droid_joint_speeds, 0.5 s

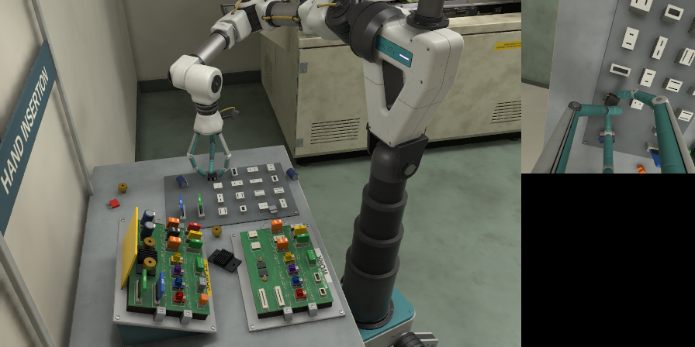R joints 43 75 -58 114 -106 81 157, 381 -334 25, 0 0 -100, 51 86 0, 39, tips 0 24 184, 23 13 200, -23 14 200. Torso joints 429. Base. Camera 758 748 892, -35 -71 -61, -89 45 -1

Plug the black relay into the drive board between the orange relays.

[-0.01, -0.01, -0.01, -0.02, -0.01, -0.02, -0.01, 0.78, 0.000, 0.000, 0.000, 0.000, 0.000, 0.000, 0.000, 0.000, 0.000, 0.000, 0.000, 0.000, 0.000]
